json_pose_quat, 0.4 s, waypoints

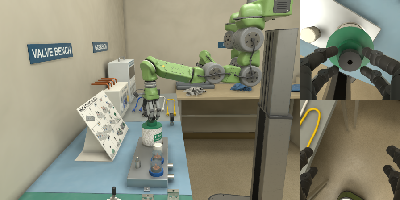R 325 -622 1055, 24 -41 -88, -86 -50 0, 119, tips 19 -68 146, 18 67 147, -18 67 147, -18 -67 146. L 530 305 1037, 0 0 -100, 57 -82 0, 37, tips 18 27 146, 18 -27 146, -18 -27 146, -18 26 146. Base. Camera 286 1389 1407, 22 -94 -25, -98 -22 -3
{"right": {"position": [0.325, -0.622, 1.055], "rotation": [0.121, 0.840, -0.484, 0.215], "gripper": 0.119, "thumb": [0.019, -0.068, 0.146], "index": [0.018, 0.067, 0.147], "middle": [-0.018, 0.067, 0.147], "ring": [-0.018, -0.067, 0.146]}, "left": {"position": [0.530, 0.305, 1.037], "rotation": [0.001, -0.955, -0.296, 0.001], "gripper": 0.037, "thumb": [0.018, 0.027, 0.146], "index": [0.018, -0.027, 0.146], "middle": [-0.018, -0.027, 0.146], "ring": [-0.018, 0.026, 0.146]}, "base": [0.000, 0.000, 0.000]}

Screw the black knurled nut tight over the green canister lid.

{"right": {"position": [0.326, -0.622, 1.055], "rotation": [0.122, 0.839, -0.484, 0.216], "index": [0.018, 0.068, 0.147], "ring": [-0.018, -0.068, 0.146]}, "left": {"position": [0.530, 0.304, 1.038], "rotation": [0.001, -0.956, -0.293, 0.001], "gripper": 0.023, "thumb": [0.018, 0.021, 0.146], "index": [0.018, -0.020, 0.146], "middle": [-0.018, -0.021, 0.146], "ring": [-0.018, 0.021, 0.146]}}
